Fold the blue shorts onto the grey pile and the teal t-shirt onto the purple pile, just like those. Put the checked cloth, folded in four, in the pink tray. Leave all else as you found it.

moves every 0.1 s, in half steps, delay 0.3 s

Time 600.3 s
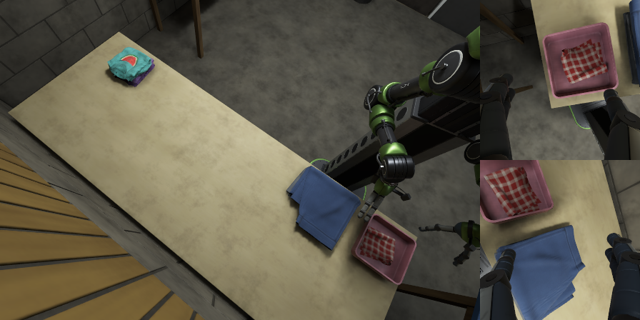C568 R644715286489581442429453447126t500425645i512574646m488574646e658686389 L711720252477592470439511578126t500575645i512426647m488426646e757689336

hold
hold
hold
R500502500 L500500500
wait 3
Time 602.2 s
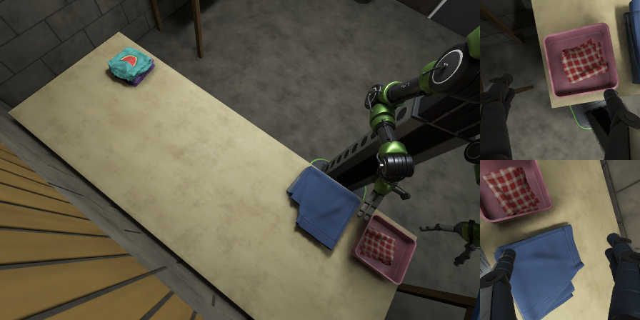C568 R643715286489581442429453448126t500425645i512574646m488574646e659685389 L711720252477592469439511578126t500575645i512426647m488426646e757689336

done
